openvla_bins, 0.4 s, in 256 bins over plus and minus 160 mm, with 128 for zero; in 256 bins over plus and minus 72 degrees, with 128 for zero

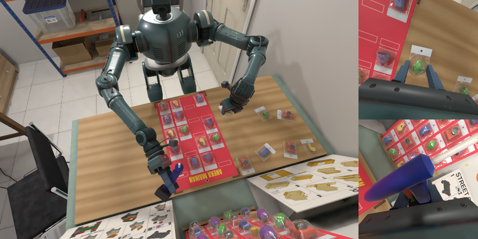R -19 239 637, 50 84 -20, -18 -12 -98, 43. L 240 -44 891, -3 33 94, 93 -33 15, 44. Base. Camera 1661, -5 -51 -86

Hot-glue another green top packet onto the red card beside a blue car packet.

128 126 125 129 128 128 95 127 126 124 128 128 128 98 128 128 128
